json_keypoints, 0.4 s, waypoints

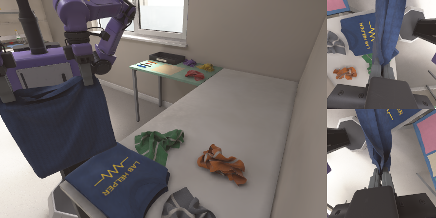R 422 -105 1190, 0 1 -100, 100 1 0, 9. L 422 109 1191, 0 0 -100, -100 0 0, 9. Base. Camera 1038 5 1416, -72 48 -50, 55 84 0
{"right": {"points": [422.3, -105.6, 1309.8, 407.8, -105.0, 1189.8, 436.5, -104.8, 1189.8]}, "left": {"points": [421.8, 108.1, 1310.5, 407.2, 108.5, 1190.6, 435.9, 108.6, 1190.5]}, "base": [0.0, 0.0, 0.000]}

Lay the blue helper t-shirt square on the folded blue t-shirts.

{"right": {"points": [421.8, -105.3, 1310.1, 409.1, -104.8, 1190.1, 434.4, -104.6, 1190.1]}, "left": {"points": [421.3, 108.5, 1310.8, 408.3, 108.9, 1190.8, 434.0, 109.1, 1190.8]}, "base": [34.2, 3.2, 0.194]}
